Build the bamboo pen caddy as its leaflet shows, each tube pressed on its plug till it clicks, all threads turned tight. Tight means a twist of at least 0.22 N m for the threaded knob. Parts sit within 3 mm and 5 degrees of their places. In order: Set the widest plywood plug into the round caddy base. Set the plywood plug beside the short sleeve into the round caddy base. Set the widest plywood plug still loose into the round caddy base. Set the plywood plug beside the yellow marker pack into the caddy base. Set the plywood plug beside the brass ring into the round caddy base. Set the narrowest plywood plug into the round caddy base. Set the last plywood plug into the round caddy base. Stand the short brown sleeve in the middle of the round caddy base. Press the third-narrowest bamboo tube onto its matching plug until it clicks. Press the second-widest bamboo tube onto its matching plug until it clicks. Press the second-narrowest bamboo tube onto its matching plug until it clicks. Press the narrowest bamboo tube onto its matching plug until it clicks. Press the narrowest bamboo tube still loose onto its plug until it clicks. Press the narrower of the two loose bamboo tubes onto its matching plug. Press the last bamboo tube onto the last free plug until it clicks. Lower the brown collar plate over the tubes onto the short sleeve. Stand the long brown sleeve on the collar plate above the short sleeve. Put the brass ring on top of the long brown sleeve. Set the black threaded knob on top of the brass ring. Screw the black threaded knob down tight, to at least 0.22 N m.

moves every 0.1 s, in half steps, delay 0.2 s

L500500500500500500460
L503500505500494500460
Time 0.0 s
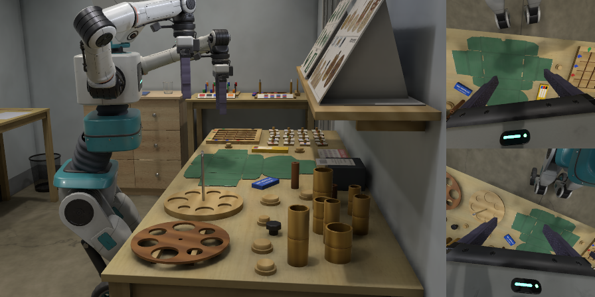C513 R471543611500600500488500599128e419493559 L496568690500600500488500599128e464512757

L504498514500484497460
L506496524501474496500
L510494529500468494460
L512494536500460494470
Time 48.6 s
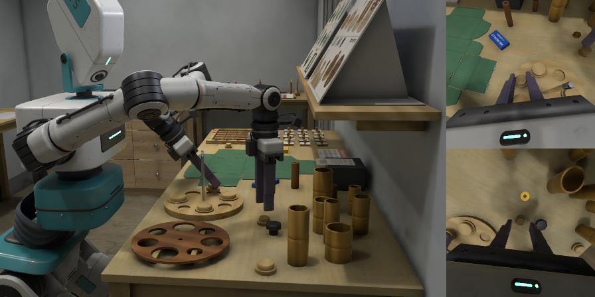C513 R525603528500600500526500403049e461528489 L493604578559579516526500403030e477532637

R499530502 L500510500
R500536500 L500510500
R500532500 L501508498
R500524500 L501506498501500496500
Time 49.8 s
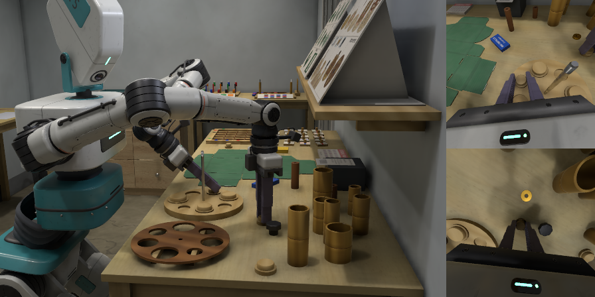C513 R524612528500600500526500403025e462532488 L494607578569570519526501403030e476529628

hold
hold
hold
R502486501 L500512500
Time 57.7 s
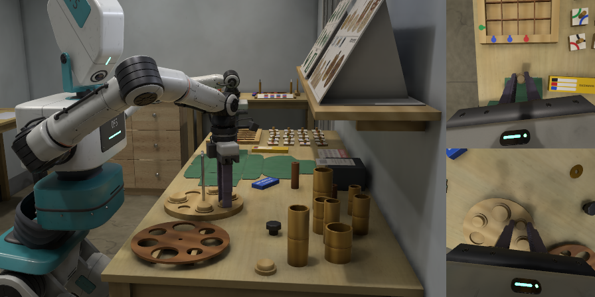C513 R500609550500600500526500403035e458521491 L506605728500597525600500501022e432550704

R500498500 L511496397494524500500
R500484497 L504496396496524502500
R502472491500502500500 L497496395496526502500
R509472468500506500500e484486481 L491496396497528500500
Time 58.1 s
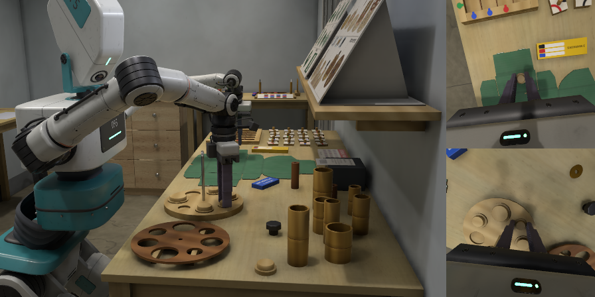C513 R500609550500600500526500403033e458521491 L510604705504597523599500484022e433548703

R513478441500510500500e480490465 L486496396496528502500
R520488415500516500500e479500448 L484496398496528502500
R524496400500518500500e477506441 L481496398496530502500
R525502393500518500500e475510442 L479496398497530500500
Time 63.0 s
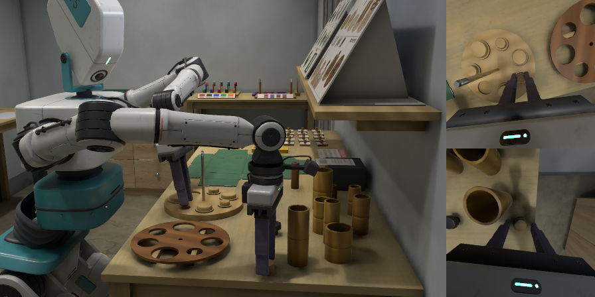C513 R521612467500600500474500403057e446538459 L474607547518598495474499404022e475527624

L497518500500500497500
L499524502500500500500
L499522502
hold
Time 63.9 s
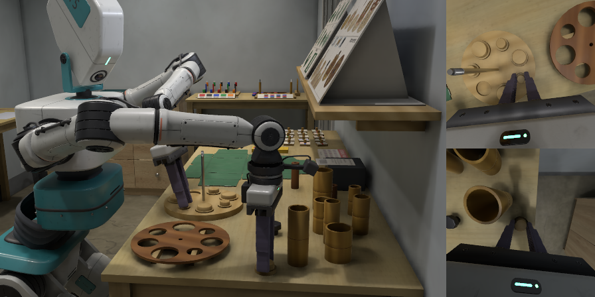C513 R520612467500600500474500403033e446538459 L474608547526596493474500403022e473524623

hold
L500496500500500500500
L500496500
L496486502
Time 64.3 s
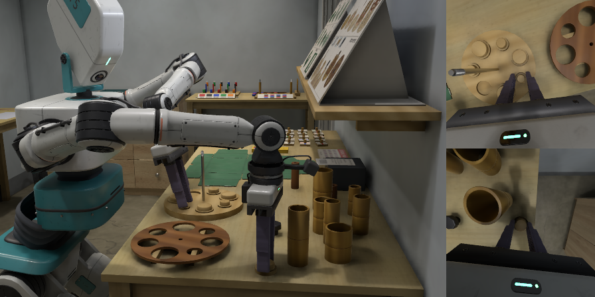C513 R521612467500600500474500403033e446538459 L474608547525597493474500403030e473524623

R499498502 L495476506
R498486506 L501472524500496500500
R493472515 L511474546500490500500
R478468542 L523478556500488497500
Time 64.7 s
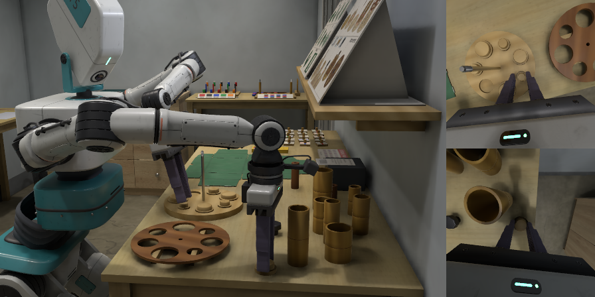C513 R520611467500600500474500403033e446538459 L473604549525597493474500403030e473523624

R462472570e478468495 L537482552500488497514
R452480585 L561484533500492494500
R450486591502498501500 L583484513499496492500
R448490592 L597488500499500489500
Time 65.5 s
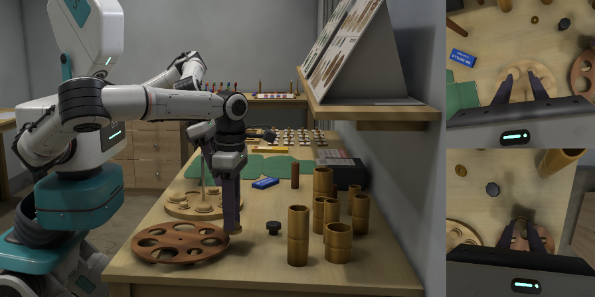C513 R503602499501600500475500403033e440528458 L502597560535594493482499402044e473523639

R447494594 L604500520497510482500e505516525
R447494594 L601502523496510481500e504518527
R448496595502498501500 L600504524494510482500e504522529
R450496596500498503500 L600504527494510482500
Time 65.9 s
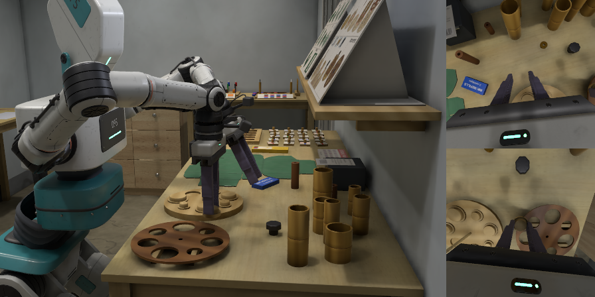C513 R491601519501600500476500403033e441522463 L525597564545588488474500403044e475528644

R453496596 L600506527494512482500
R457498600502500504500 L600506527493512481500
R466498602503500505500 L599506529493510481500
R475498604505502507500 L595506527493510484500
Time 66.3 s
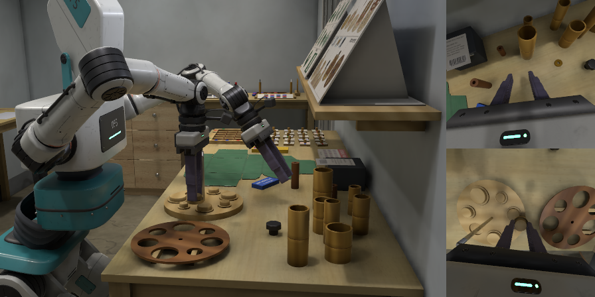C513 R479600541500600499477499403033e446516474 L547598570555581480466500406044e476534649

R485502605504502508500e534496587 L586506525493510484500
R497508602504504511500e535506589 L567504520493508486500
R508512596504504511500 L547502513495506490500
R510522566504502508500 L525498505
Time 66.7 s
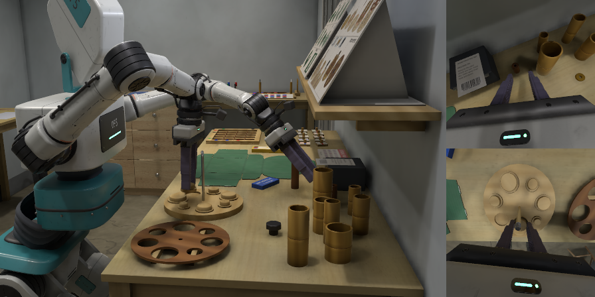C513 R475600564493600501476499403033e453514492 L567600576562573472459500409044e478542653

R507528538505502504500 L509500502
R506520515
hold
R501502498
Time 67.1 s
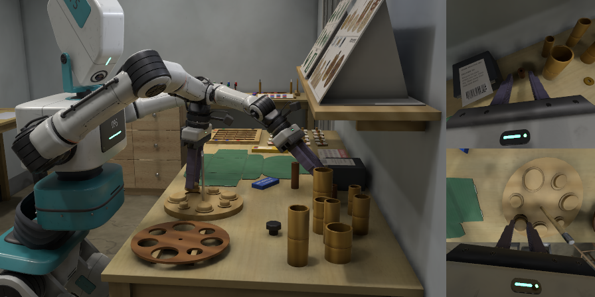C513 R476605577488599503473500404033e459519506 L571600578564571470458500409044e478545654

hold
hold
hold
R498504499499500502500 L509510492
R497506497500500503500 L520522486
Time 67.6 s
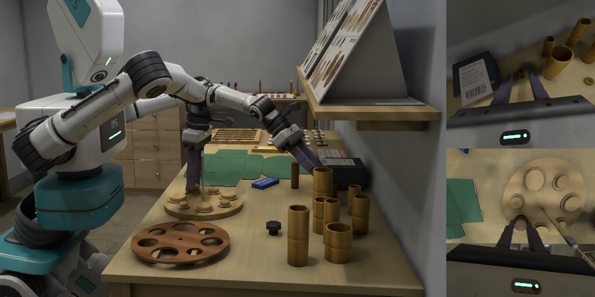C513 R476606577488599503473500404033e460519506 L571600578564571470458500409044e478545654

R498508499 L527532484
R500508500 L530534483
R501508498500500497500 L524528487
R501508498498500493500 L516518493501500498467
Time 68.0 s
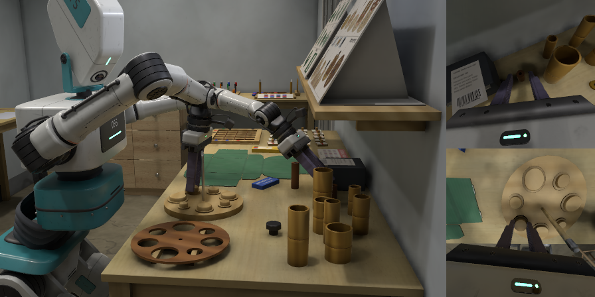C513 R476607576487599504473500404033e460520506 L576605575564571470458500409044e480548649

R500506500498500490500 L507508498
R500506500495500488500
R500508500496500489500 L500500500
R500514500498500490500
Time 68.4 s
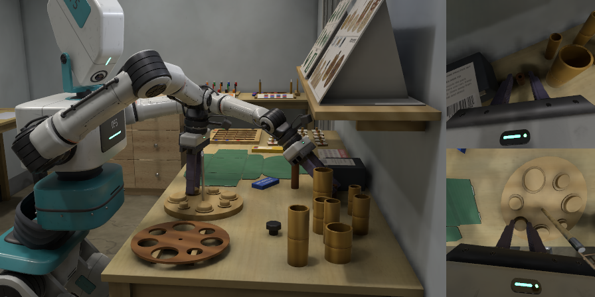C513 R476608576493600502473500404033e460519506 L579609574564571470458500409044e481551645

R500518500
R500524500
hold
hold
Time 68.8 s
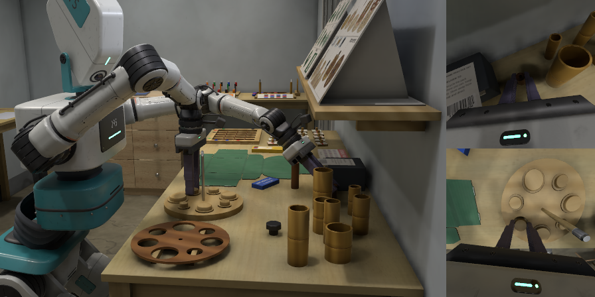C513 R476609576499600500473500404033e458516508 L579608573564571470458501409022e481551645

hold
hold
L503502500
L506502500
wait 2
L502502501
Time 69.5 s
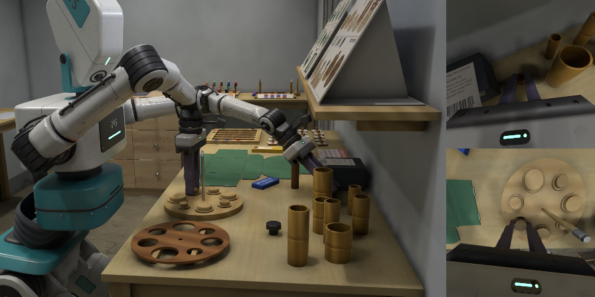C513 R476609576499600501473500404033e458516508 L579608573564571470458501409022e481551644

hold
R500518500
R500508500
R500504500500500500510
R500502500500500500509
hold
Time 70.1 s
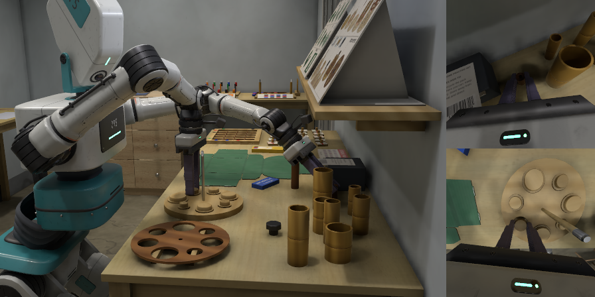C513 R476609576499600501473500404033e458516508 L579609573564571470458500409022e481551644

hold
hold
hold
R501492498
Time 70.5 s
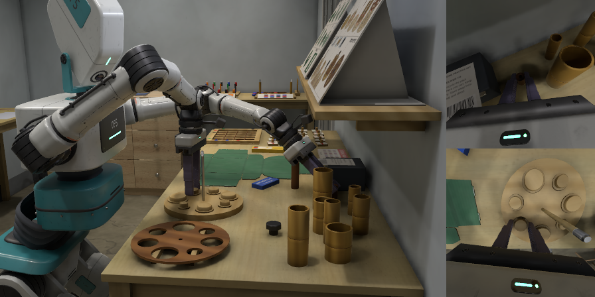C513 R476609576499600500473500404042e458516508 L579609574564571470458500409022e481551644

R500478497
R503468484498502496500
R508466460496504492500
R523470438494506485500
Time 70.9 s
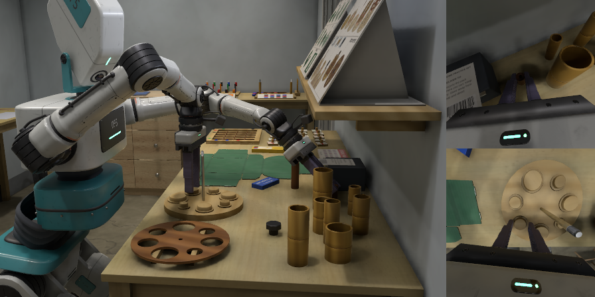C513 R476606576499600500473500404042e457515507 L579609574564571470458500409022e481551644

R547474429492508478500
R568476435491506477500 L498494499
R588478446491502477500 L496480499500502500500
R597482453491498477517 L479464498498508499500
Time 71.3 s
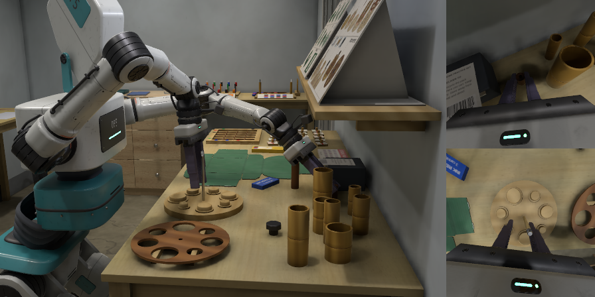C513 R484599563513599496468500405042e451510499 L579609574564571470458500409022e481551644

R600484456492494475500e497496495 L450456491499516502500e486466541
R597484456492492475500 L427454488499524502500
R595484452492492475500 L414456485500528500500
R597486451492492475500 L408460482500530500500
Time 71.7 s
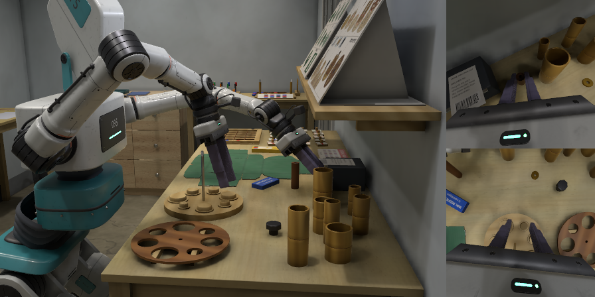C513 R505595552530595491471500404059e450509496 L572600572561570465450500413022e480547649

R595486447494492474500 L405458483500532503500
R592488447494492474500 L405460485500532503500
R592488447495492472500 L406458484500532500500
R591488448495492472500e509526468 L406460484500532500500e478486536
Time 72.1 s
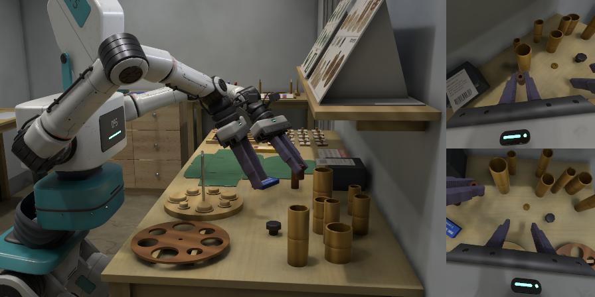C513 R526592541548587488477500403059e450510492 L551591569552570452432500427022e475542662

R590488445494490474500e515542458 L404458484500532503500
R590492445495490475500e516548459 L404460484500532503500
R590496445496492473500e514544468 L404460484499532502500
R588498449498492475500e516552466 L405460485500532500500
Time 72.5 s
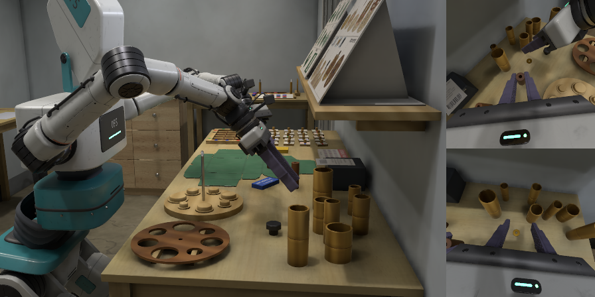C513 R547590529565575489483499401059e453516485 L530582565539571441417500445022e469539671

R584502450497492476500 L404460487502532501500
R571504456498494480500 L402460486500532503500
R553504469500496484500 L404458487499530502500
R534502482499498489500 L408460488500530500500
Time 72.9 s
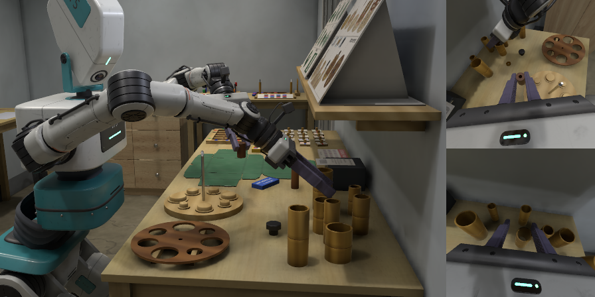C513 R565590517577563491489499401059e456527479 L509573562525571434406500466022e466538675

R515500492500498494500 L415466489500528500500
L432480490499522502500
R500500500 L455500494499516502500e497496500
R502500501 L477512496e499500502
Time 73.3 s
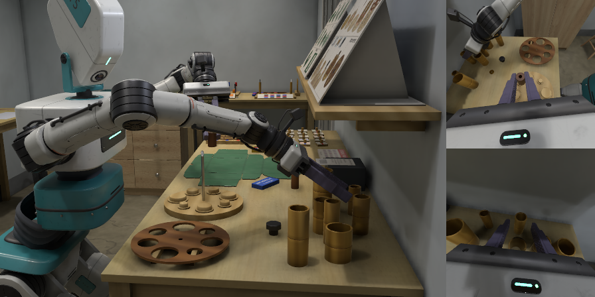C513 R572590514581558493491500400059e457531477 L490565559510570430401501486022e464537677

L491510498
hold
L500502500502502501500
hold
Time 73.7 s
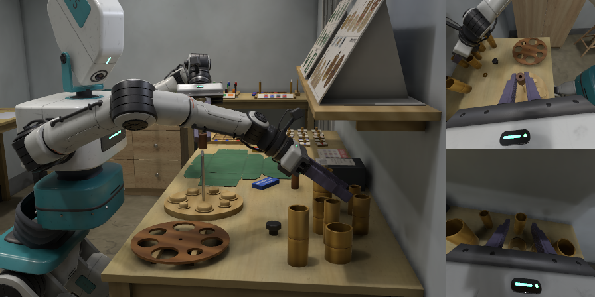C513 R572590514581558493491500400059e457531477 L485567559506570429400500491022e464537678

L500500500500500500500
hold
hold
hold
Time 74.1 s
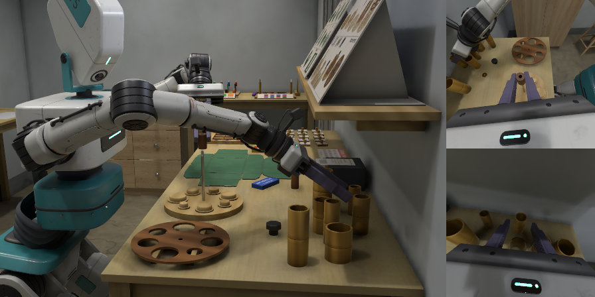C513 R572590514581558493491500400059e458531477 L485567559505570429400500492022e464537677

hold
L500498500
L498498499
hold
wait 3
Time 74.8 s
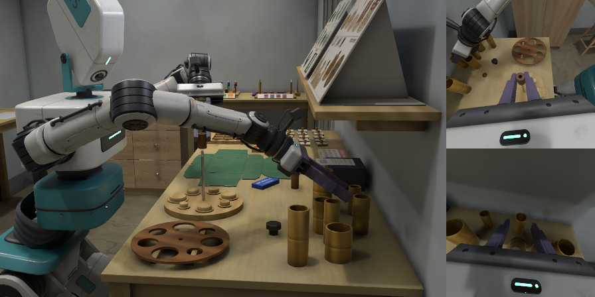C513 R572590514581558493491500400059e458531477 L485567559506570429400500492022e464537677

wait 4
R517512499
R534524497
R544532498e526544519 L500506503
R548532496e527550520 L497510503
R539530494 L499510502
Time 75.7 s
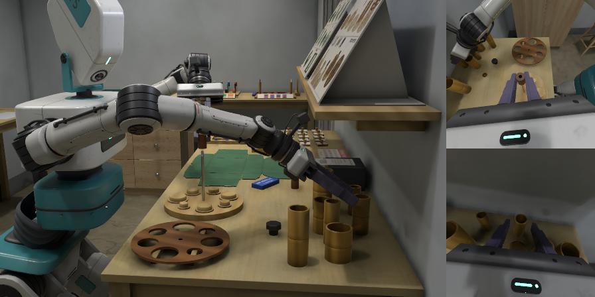C513 R577593513581558493491500400059e460534479 L485567559506571429400500492022e464537677

R525518498500500497467 L500510500
R511508499 L500514500
R504502501 L500514500
hold
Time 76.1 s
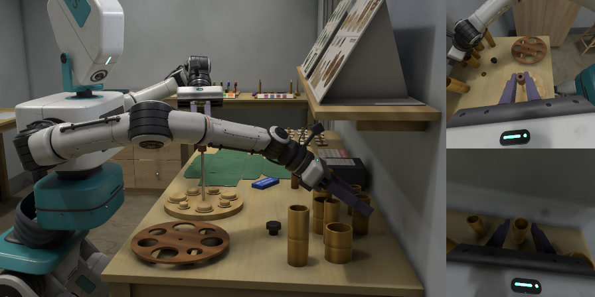C513 R584599513582557492491500400059e464542483 L485569559506570429400500492022e464538678

L500502500
hold
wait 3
L500520500
L500542500
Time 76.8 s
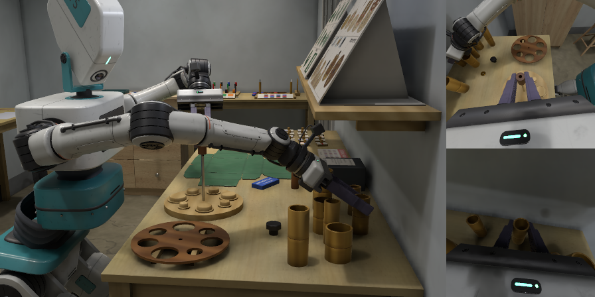C513 R584599513582557492491500400038e465543484 L485571559506570429400500492021e464539678

L500562500
L500576500
L500584500
L500584503e502532507
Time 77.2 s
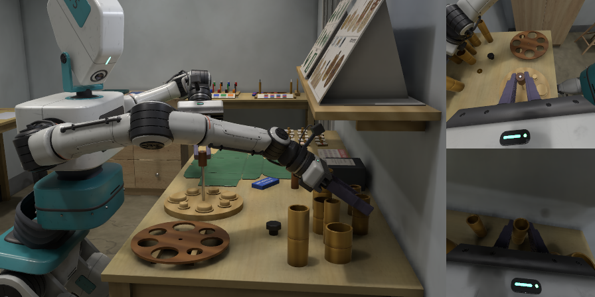C513 R584599513582557492491500400038e465543484 L485581559505570429400500492022e464542679

L502576501e502524504
L500566500
L500548500
L500528500500500500510
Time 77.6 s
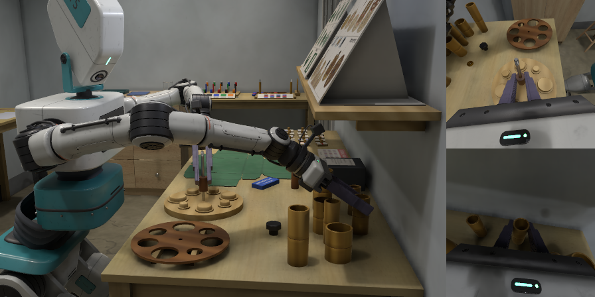C513 R584599513582557492491500400038e465543484 L485599559505570429400500492021e465549680

L500512500
hold
hold
hold
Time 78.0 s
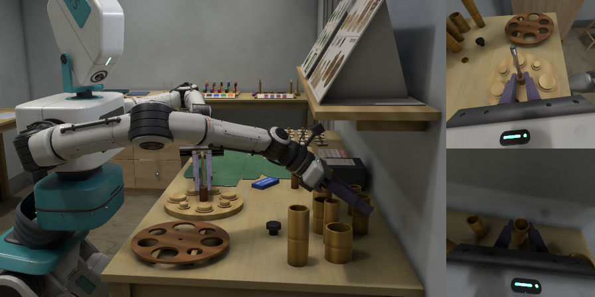C513 R584599513582557492491500400038e465543484 L485604559505570429400500492021e466552680

hold
L499498502
L498488512
L500478521
L508472531498498499500
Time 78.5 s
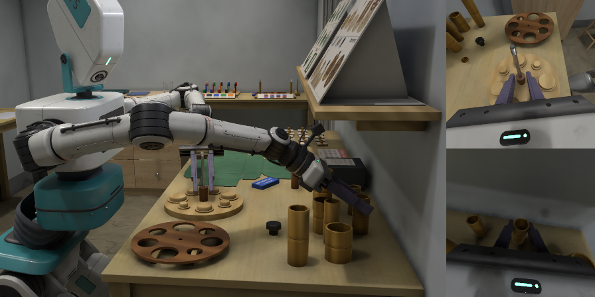C513 R584599513582557492491500400038e465543484 L485604559505570429400500492031e466552680

L520470532498494499500
L546474529498488499500
L577476520497480500500
L595480505494474500500e508490491
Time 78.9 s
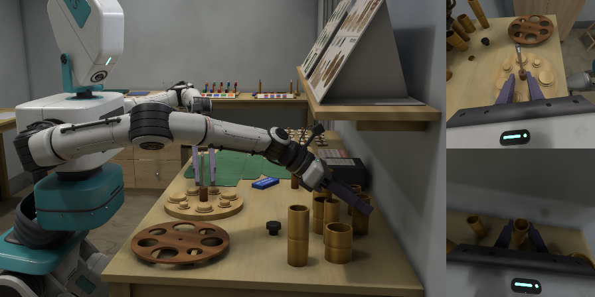C513 R584599513582557492491500400038e465543484 L487599565507570429401500490031e461552685

R500498500 L603482490493472499540e519486477
R497486503 L605482484494472498500
R491474511500498500500 L605482484493470496500
R475470529500496497500 L605480484494470495500
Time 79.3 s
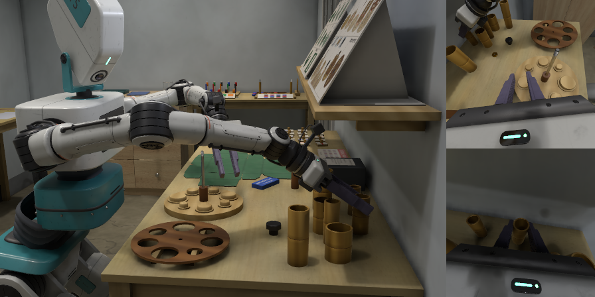C513 R584599513582557492491500400038e465543484 L506594567520567429404499472031e462550684

R460474547500494494500 L607480485494470495500
R442480556500492494500 L608480484494470495500e526486457
R428484557500492494500 L607482485494470495500e527482449
R419484549500494497500e477470478 L601480486494472495500
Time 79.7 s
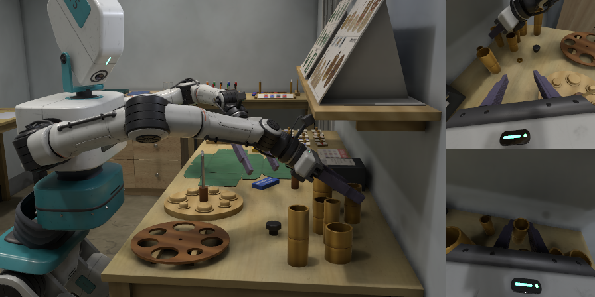C513 R579593519583555495494500400038e462538482 L530590563537563432412500452071e469548675

R415484538500496503500e474466478 L593484489494474495500
R409484530500496506500e470464477 L573486491494478495500
R403482528501496508500 L552492494498484496500
R402482532501496508500 L529496496500492497500
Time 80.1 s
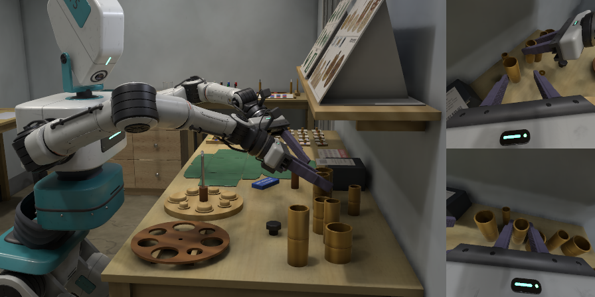C513 R562589530585553499499500400038e457532476 L552586561552559438424499435071e474546664

R406484541499498507500e480468496
R412486551499498504500e488466514 L503500500
R417484561499496504500e495468525
R422488568e502470535 L500500500
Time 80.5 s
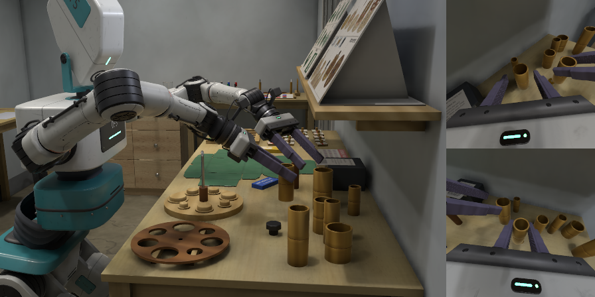C513 R540585537582557501501500400038e451525473 L559585559557558442429500430071e476545660

R427488572500496503500e507470548
R430490577e509472555
R431490578500496500500e510474563
R430496577500496500500e509476567
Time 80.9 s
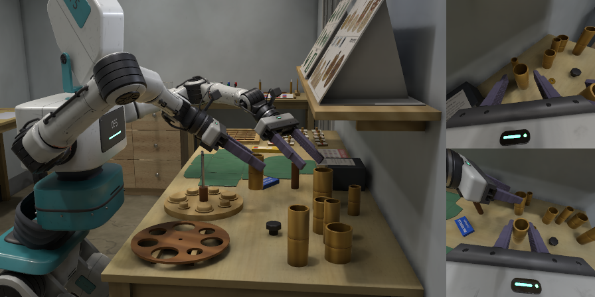C513 R523582552581558503504500400038e451518480 L559585560558557442429500430071e476545660

R428498573e509478570
R428506567500496500500e507482572
R433514558e504488569
R451522540
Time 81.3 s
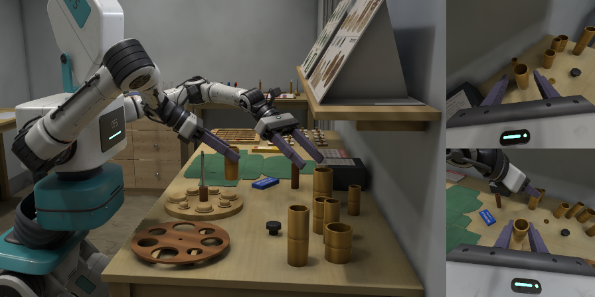C513 R507581568581558505506500400038e453512495 L559585560558557442429500430071e476545660

R473526522501498498500
R489520509
hold
R500502500499500502500
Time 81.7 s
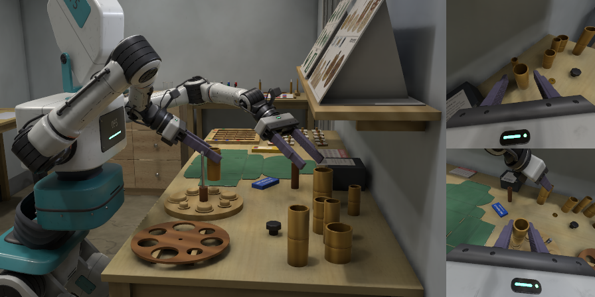C513 R496585577582557507508500400038e454512508 L559585560558557442429500430071e476545660

hold
hold
R500510500 L510512488
R500518500500500497500 L522526477500498500500
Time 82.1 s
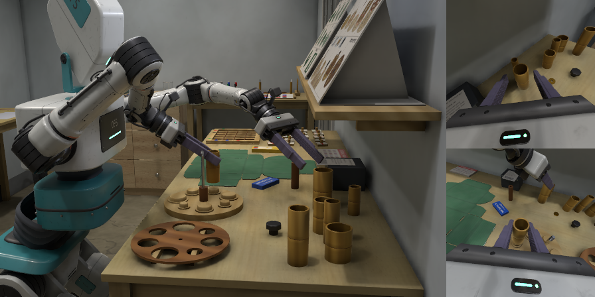C513 R495586578581558507508500400038e455512508 L559585560558557442429500430071e476545660

R500522500 L531536466
R500518500 L534534466
R501516498 L527528471
R500514500 L520518480498500499468
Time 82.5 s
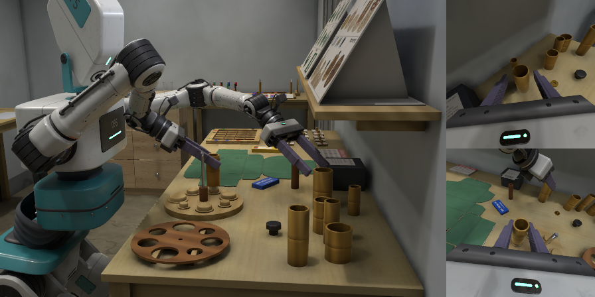C513 R495589578582557507509500400038e456513510 L564590555558557442429500429071e479548654

R499514502
R500518500 L501502498
R501522498e504506511 L500500500
R500526500
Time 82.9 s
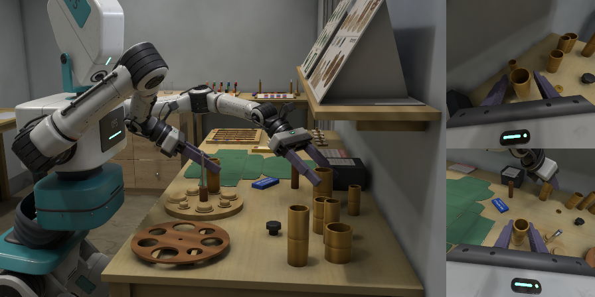C513 R495593578582557507508500400038e457515512 L568594551558557442429500429071e481551648

R500528500
hold
hold
hold
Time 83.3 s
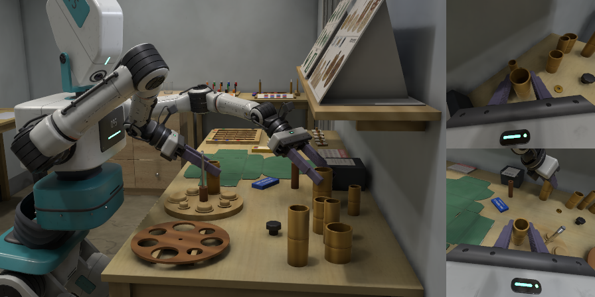C513 R496594578583555507508500400038e458516514 L568594550558557442429500429051e481551647

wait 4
L504502501
hold
hold
L503502500
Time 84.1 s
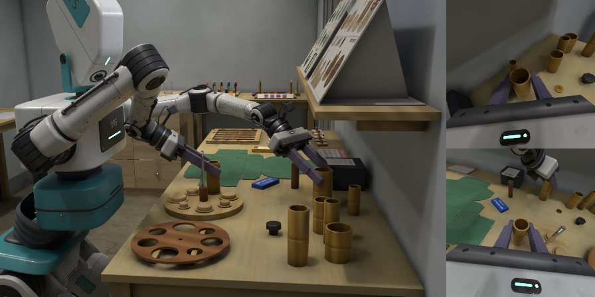C513 R496594578584555507508500400038e458516514 L568594551558557442429500429051e481552647

hold
R498524499
R498512499
R498502499499500507510
R498500499499500504508
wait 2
